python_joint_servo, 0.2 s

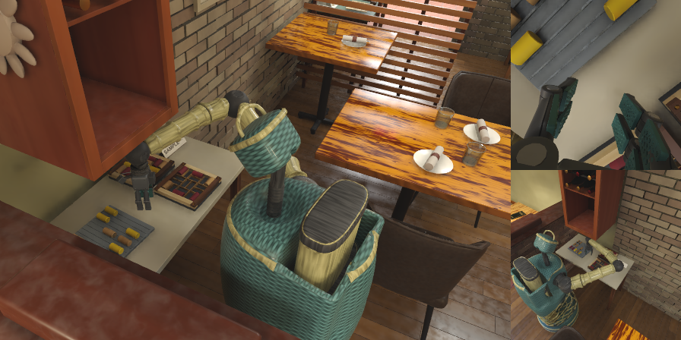R joints 103 32 87 116 -79 -89 46, 603 10 78, 0 0 -100, 62 -79 0, 59. Torso joints 407. Base. Camera -338 755 1202, 40 -66 -64, -83 -55 5
arm.servo_j([1.790, 0.554, 1.522, 2.033, -1.373, -1.550, 0.805])
arm.gripper.move(0.059)
torso.move(0.407)
base.move(0.000, 0.000, 0.000)

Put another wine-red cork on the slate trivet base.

arm.servo_j([1.775, 0.451, 1.540, 2.005, -1.381, -1.538, 0.645])
arm.gripper.move(0.060)
base.move(0.000, 0.000, 0.001)
